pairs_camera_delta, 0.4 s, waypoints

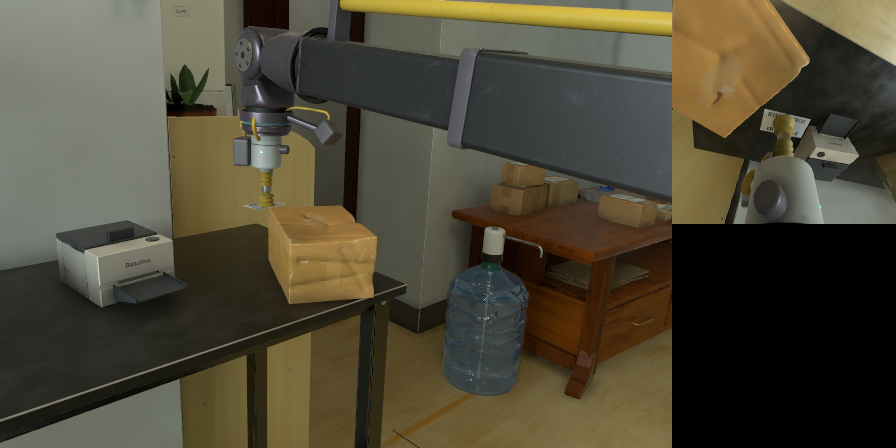R -93 -24 752, -4 96 27, -22 25 -94, 0. Camera 1087, 3 -96 -27

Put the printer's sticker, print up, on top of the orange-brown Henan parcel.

position x=+66 y=+7 z=+51 rotation rx=+0.1 ry=+0.0 rz=-0.1
